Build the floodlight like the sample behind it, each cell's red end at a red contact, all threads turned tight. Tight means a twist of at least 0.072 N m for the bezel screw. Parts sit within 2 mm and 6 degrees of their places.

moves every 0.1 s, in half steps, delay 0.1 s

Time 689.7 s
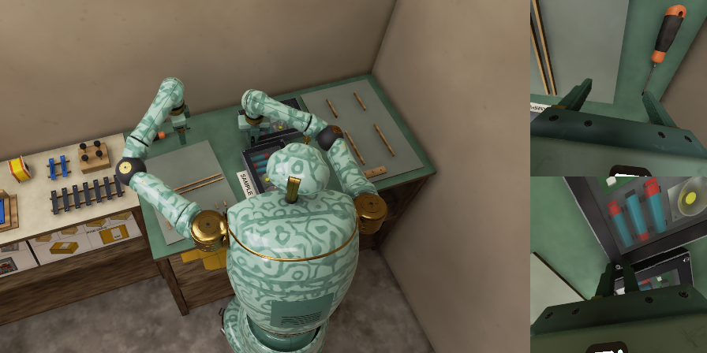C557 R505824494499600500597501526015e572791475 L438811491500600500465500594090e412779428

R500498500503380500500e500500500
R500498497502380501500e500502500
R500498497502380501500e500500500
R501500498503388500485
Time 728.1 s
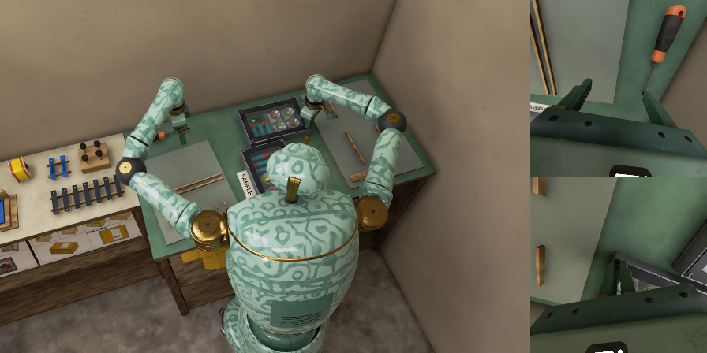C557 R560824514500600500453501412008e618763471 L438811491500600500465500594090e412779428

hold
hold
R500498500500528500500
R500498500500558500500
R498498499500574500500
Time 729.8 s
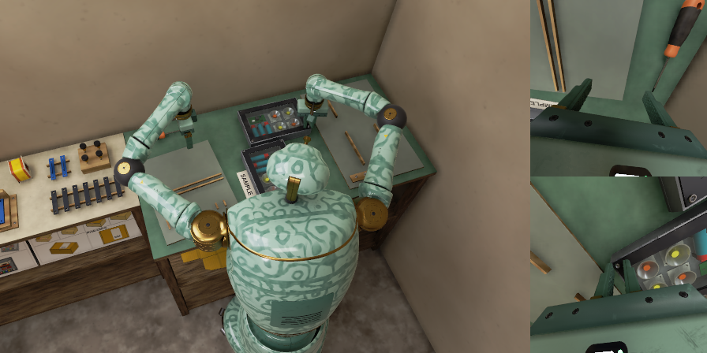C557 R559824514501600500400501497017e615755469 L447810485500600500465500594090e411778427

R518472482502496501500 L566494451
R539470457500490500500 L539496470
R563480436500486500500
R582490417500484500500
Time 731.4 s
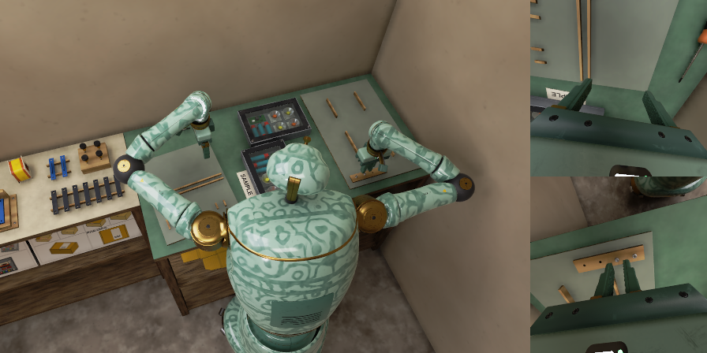C557 R611823465501600501407501464017e669780422 L461808476500600500465500594090e411774427

hold
R500502500
R503518500
R504532501498500499500
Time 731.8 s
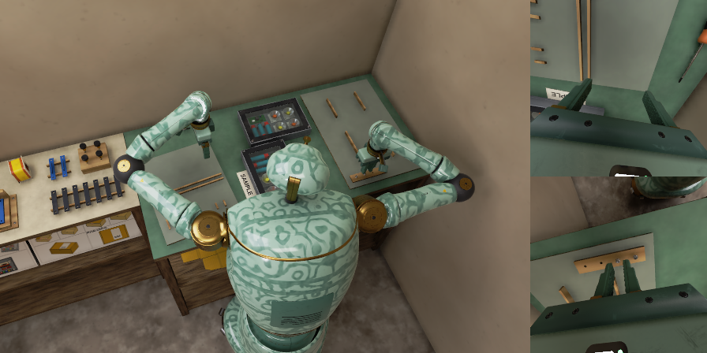C557 R611824465501600500407501464017e669780423 L461809476500600500465500594090e411774427

R503532500
R500522500
hold
hold
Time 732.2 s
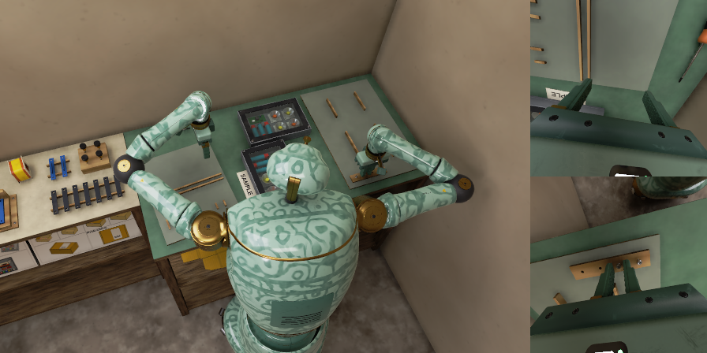C557 R612830465502600499407501464017e669782422 L461809476500600500465500594090e411774427

hold
R500500500500500500483
hold
hold
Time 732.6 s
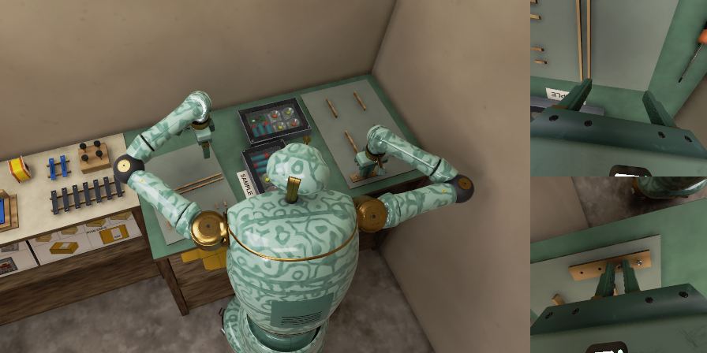C557 R611830465502600499407501464008e669782422 L461809476500600500465500594090e411774427

hold
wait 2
R500468500
R498440506
R490428523
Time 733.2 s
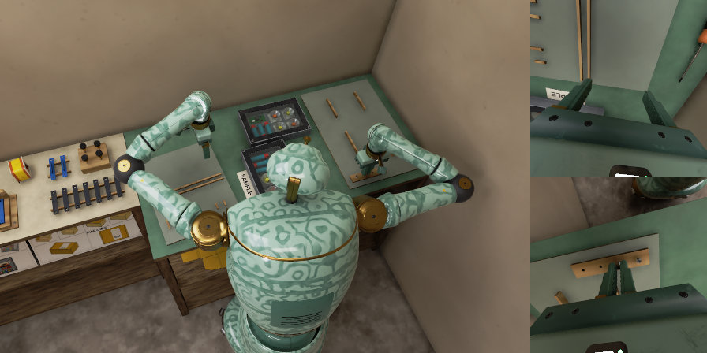C557 R612826465502600500407501464008e669781423 L461809476500600500465500594090e411774427

R483436544500500500500
R479460561
R478484565
R483498544
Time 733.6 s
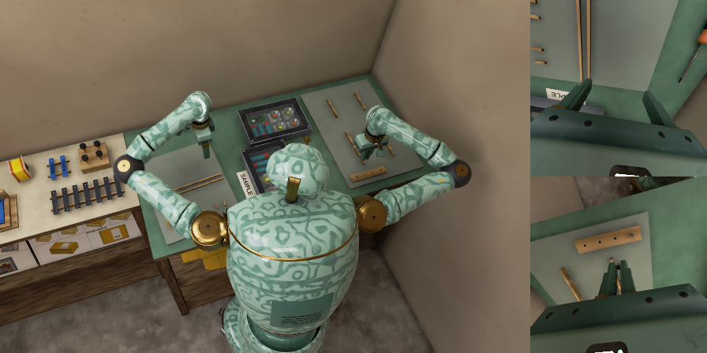C557 R608816475502600499407501464008e665773431 L461809476500600500465500594090e411774427

R493500518
hold
R501500498502500501500
hold
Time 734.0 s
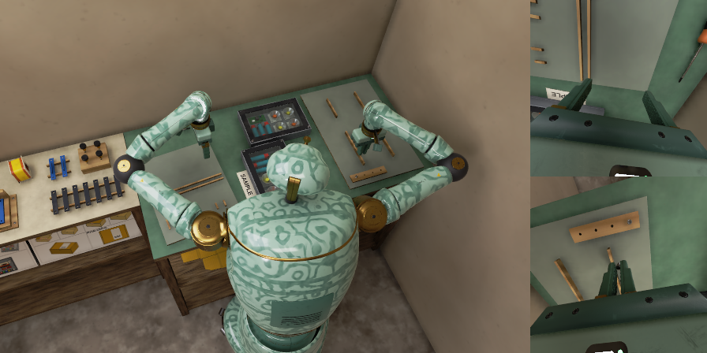C557 R606816479502600500407501464008e663770435 L461808476500600500465500594090e411774427

B500500501
B500504509
B500510524
B499517541
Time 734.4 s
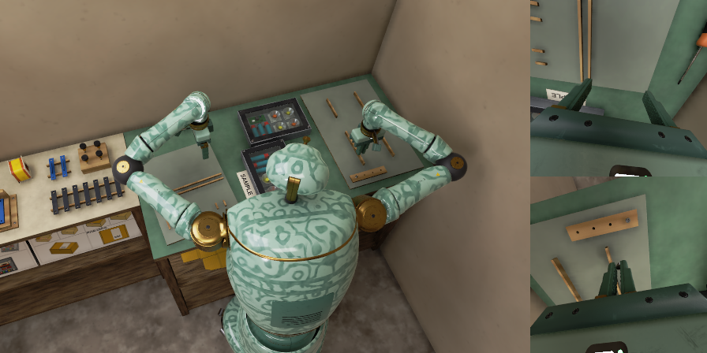C557 R604816480501600500407501462008e662771436 L458808474499600500463500593090e410774426

B498522556
B497526565
B497528570
R500498497 B498528569
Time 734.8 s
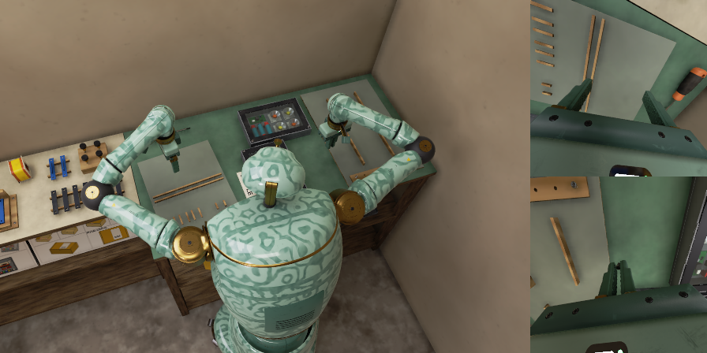C557 R572816486501600500415501448008e640771451 L430809456500600500448500586090e393774404

B498526564
B498522553
B499516539
B500509522
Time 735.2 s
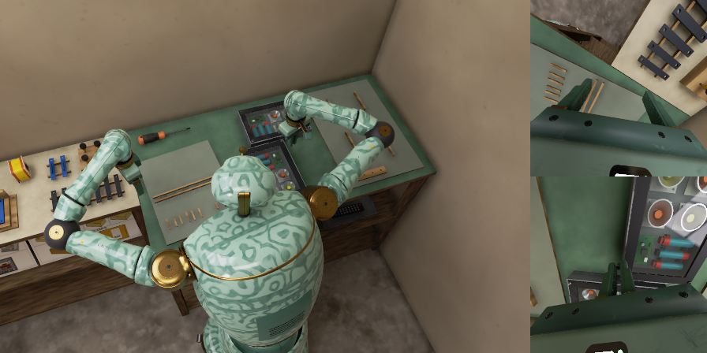C557 R539816487502600500425502434008e610771465 L404809433500600500434500575090e376774373

hold
hold
hold
hold
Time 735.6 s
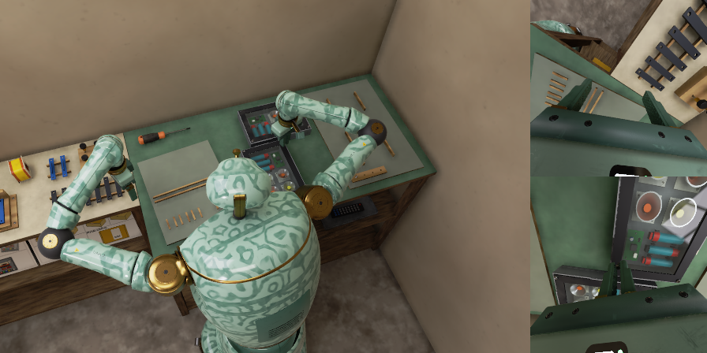C557 R535816487501600500427501432008e603771467 L401808430500600500433500574090e373774366

hold
R487498515500482500500
R468496534500460500500
R450496552500438500500
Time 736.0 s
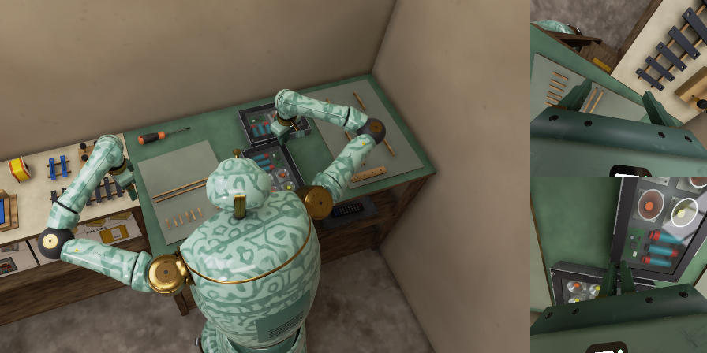C557 R533816489501600500433501426008e602770468 L401808429500600500432500574090e373774366

R440498564502424501500
R433498572502414501500
R428498575503408503500
R426498576503408503500
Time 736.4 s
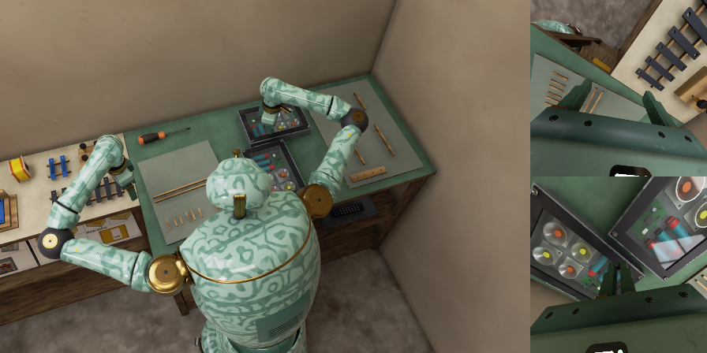C557 R519815502502600499483500401008e589768477 L401808430500600500432500574090e373774366

R428498578502408501500
R428500578502408501500
R429504576503410503500
R436512569503416503500
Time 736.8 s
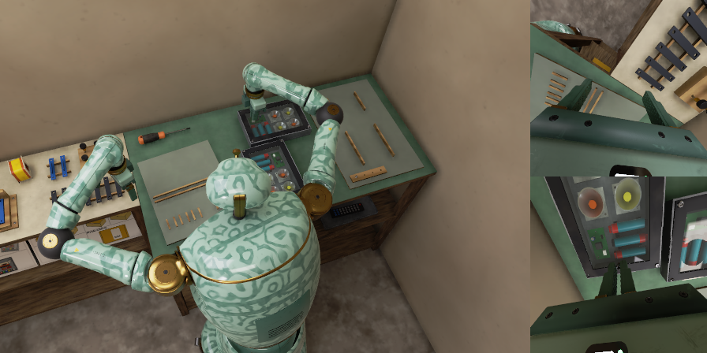C557 R504816518501600499548499412008e570771484 L401809430500600500432500574090e373774366

R443516560504426501500
R457518547504444501500
R470514532503460500500
R486508517503478500500
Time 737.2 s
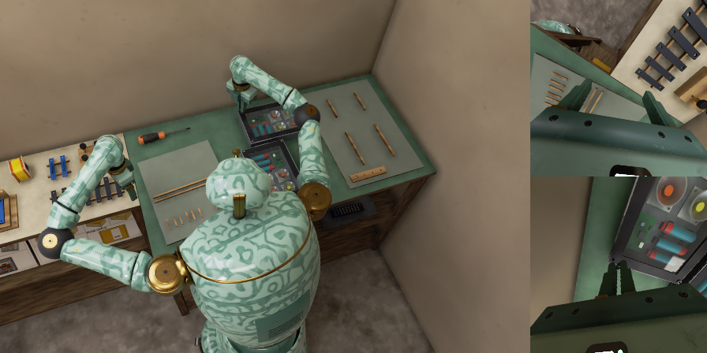C557 R492819529501600500583499444008e551777487 L401809430500600500432500574090e373774366

hold
hold
hold
R502500501
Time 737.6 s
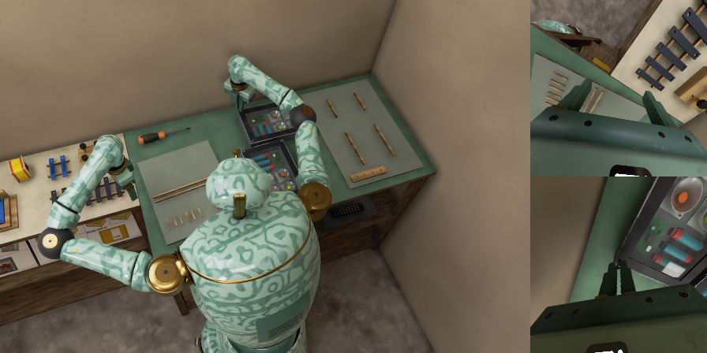C557 R491820531501600501586500449008e548779487 L401809430500600500433500574090e373774366

R502504501
R503506500501500498500
R501508498
R501506498
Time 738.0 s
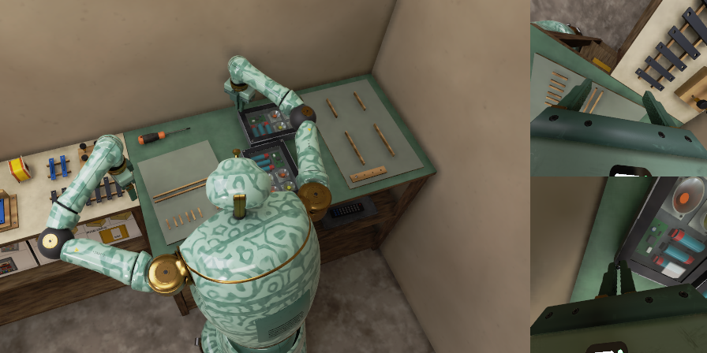C557 R491821531502600501586499449008e548779487 L401809430500600500432500574090e373774366

R501502498
R504500498
hold
R503498497
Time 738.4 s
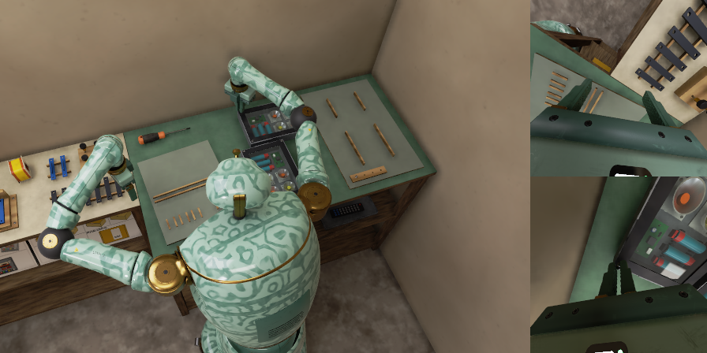C557 R492822531502600501586499449008e548780487 L401809430500600500432500574090e373774366

R500498497
R500502500
R500508500
R500510500
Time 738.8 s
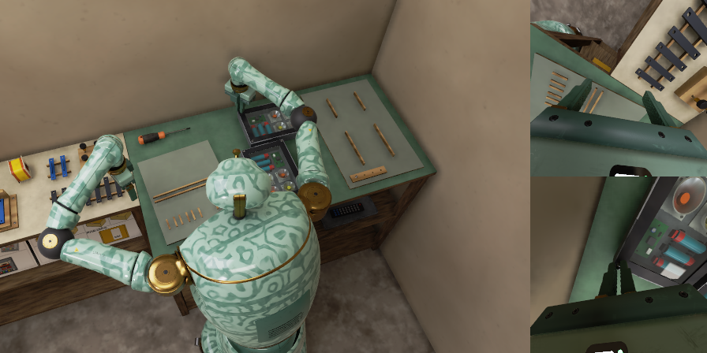C557 R492823531502600501586499449008e549780487 L401809430500600500432500574090e373774366

R501510498
R501508498
R500504500
R500504500
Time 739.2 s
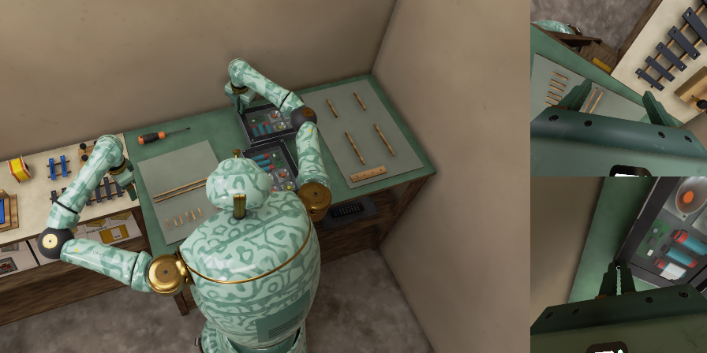C557 R492824531501600501586499449008e549781487 L401808429500600500432500574090e373774366

hold
hold
R500504500502546501500
R500504500502592501500
R500504500502614501500
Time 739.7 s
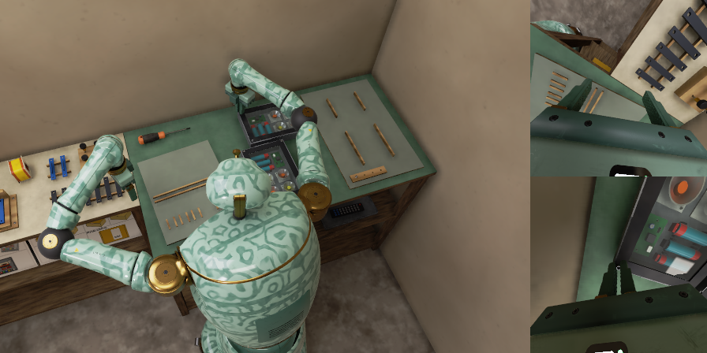C557 R492824531501600502573500432008e549781487 L401809429500600500433500574090e373774366

R500502500502616501500e505474497
R500502500500616503500
R500502500500614503500
R500502500499616502500
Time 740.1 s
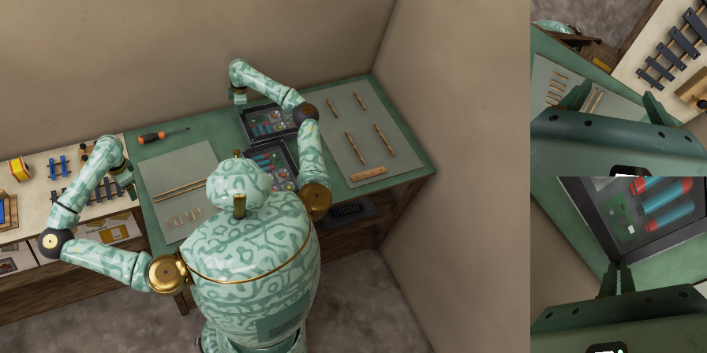C557 R492824531501600502500502400008e550776487 L401809429500600500432500574090e373774366

R500502500500616500500
R498500499502616501500
R498500499502614501500e497472495
R498500499500614503500
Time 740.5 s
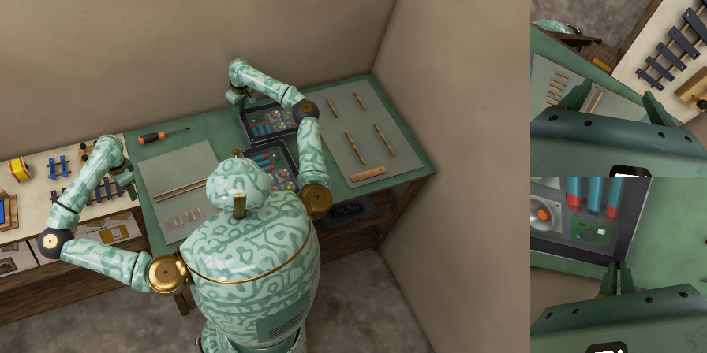C557 R492824531502600502426503433008e549772486 L401809430500600500432500574090e373774366

R498500499500614503500
R498498499502614501500
R498498499502614501500
R498498499502614501500
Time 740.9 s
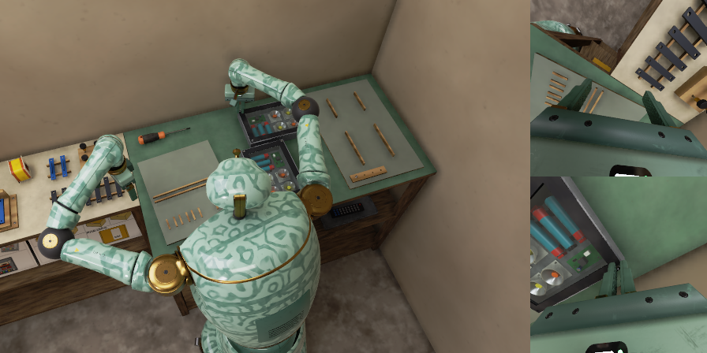C557 R492824531502600502400502509008e548767485 L401809430500600500433500574090e373774366

R498498499502614501500
R498498499503614503500e501494498
R498496499503608503500
R498498499500568503500
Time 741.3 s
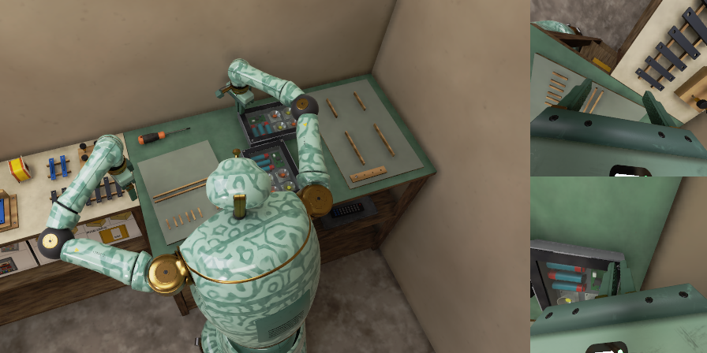C557 R492824531502600502439500579008e547764484 L401808430500600500433500574090e373774366

R498496499502526501500
hold
hold
R498496499500454500510
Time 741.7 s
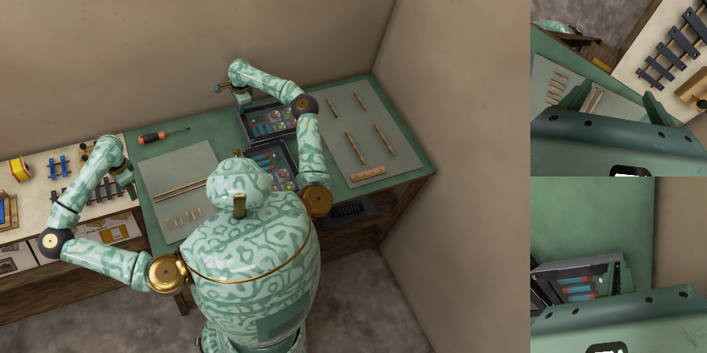C557 R492824531502600502457499590008e547763484 L401809430500600500432500574090e373774366

R498496499500406500507
R498498499500386500500
R501500498498384499500
R503500500498384499500
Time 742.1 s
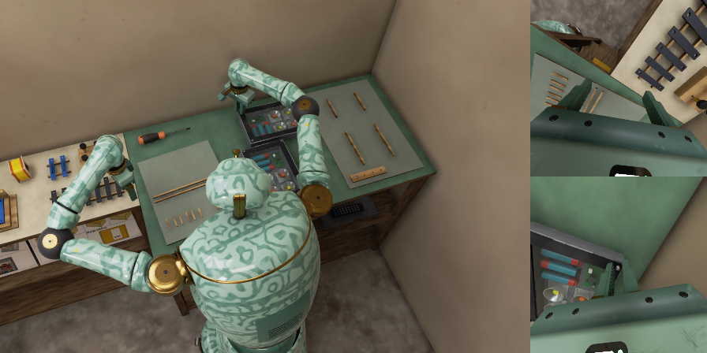C557 R492824531502600502412501548015e548766485 L401808429500600500432500574090e373774366

R503498500498386499500
R501498498501386498500
R501498498501386498500
R501500498500386497500
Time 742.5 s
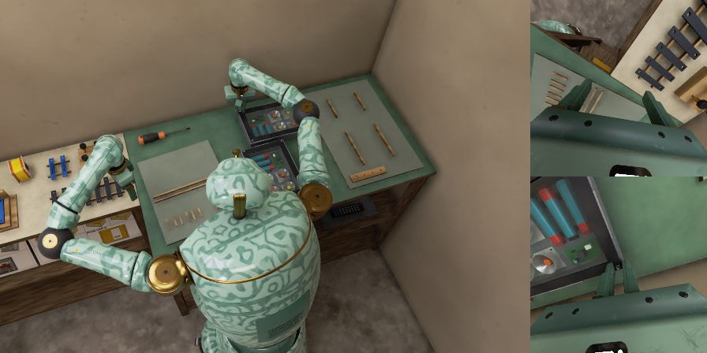C557 R492824531502600502406502467015e550771486 L401809430500600500432500574090e373774366

R501500498498386499500
R500498500498386499500
R502498501500386497500
R501500498500386497500
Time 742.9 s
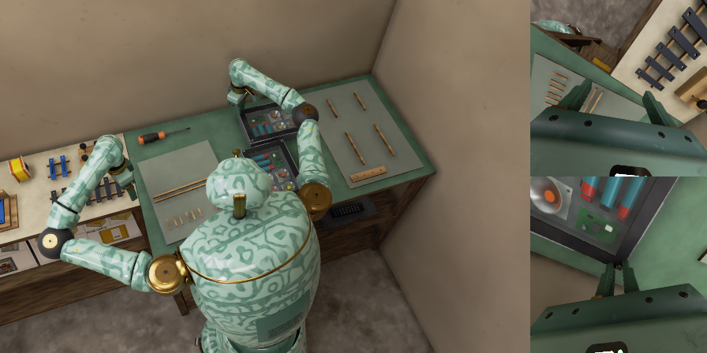C557 R492824531502600502460502408015e550776487 L401809430500600500432500574090e373774366

R500500497500384500500e500516503
R501498498500386500500
R501498498498386499500
R501498498500386497500
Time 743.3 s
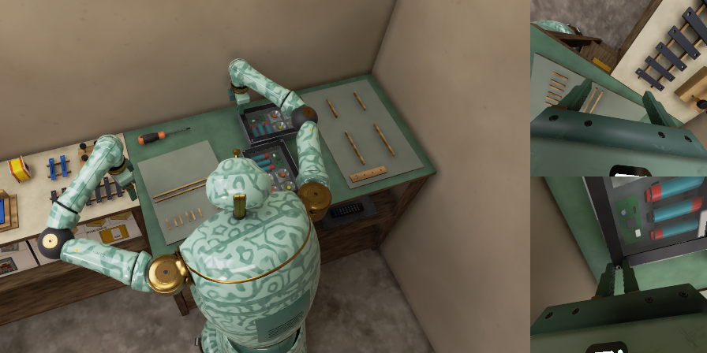C557 R492824531501600502541501409015e549780487 L401809430500600500432500574090e373774366

R501500498500400500493
R500498500500478500500
R500500500500562500500
R500498500502606501500
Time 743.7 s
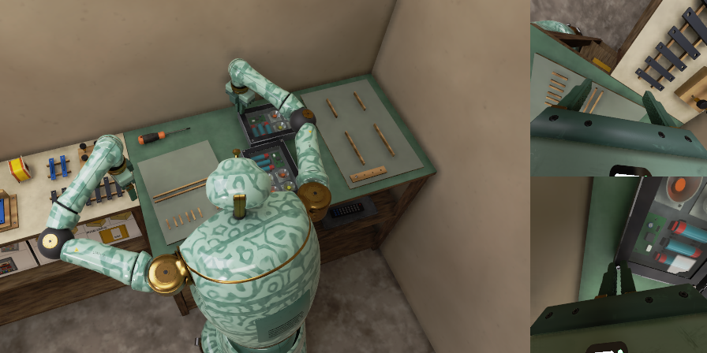C557 R492824531501600501573500432008e549784488 L401809430500600500432500574090e373774366

R500498500502616501500
R500498500502616501500
R500498500502616501500
R500498500502614501500
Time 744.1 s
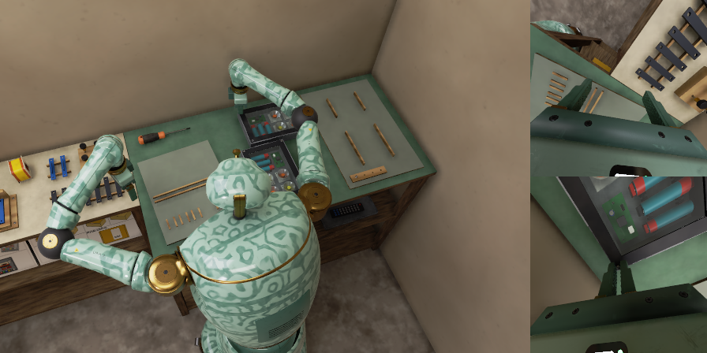C557 R492824531501600502500502400009e549779487 L401809429500600500432500574090e373774366

R500498500502614501500
R500498500502614501500
R500498500500614503500
R500498500500614503500e498472496
